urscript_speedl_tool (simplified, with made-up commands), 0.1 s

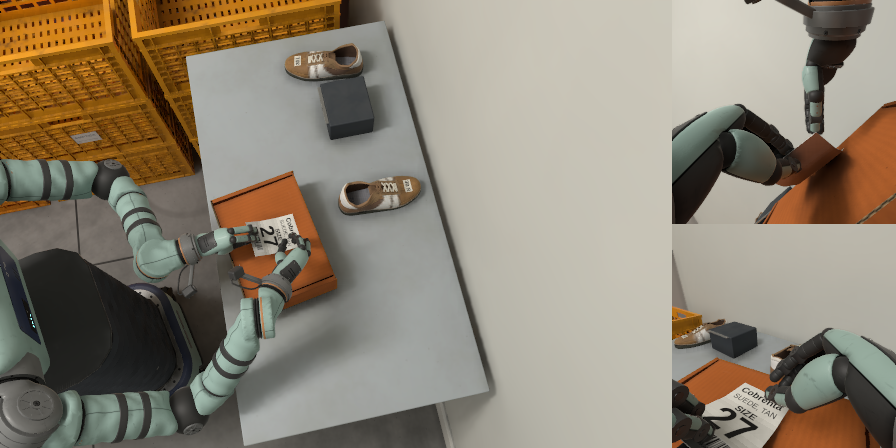R -103 1114 326, -21 67 71, 89 -17 43, 5, tips 13 31 104, 17 48 105, 3 48 105. L -178 1124 334, 74 61 27, -57 79 -21, 0, tips 13 -35 104, 17 -43 105, 4 -45 104. Base. Camera 1266, 0 95 31, 100 0 0

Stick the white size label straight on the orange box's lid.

right: speedl(in_tool([-0.044, -0.021, 0.151, 0.00, 0.00, 0.00]), a=5)
right: rq_move(240)
right: set_thumb([0.000, 0.000, 0.000])
right: set_index([0.000, 0.000, 0.000])
right: set_middle([0.000, 0.000, 0.000])
left: speedl(in_tool([0.000, 0.032, 0.010, 0.00, 0.00, 0.00]), a=5)
left: rq_move(255)
left: set_thumb([0.000, 0.000, 0.000])
left: set_index([0.000, 0.000, 0.000])
left: set_middle([0.000, 0.000, 0.000])
set_base([0.000, 0.000, 0.00])
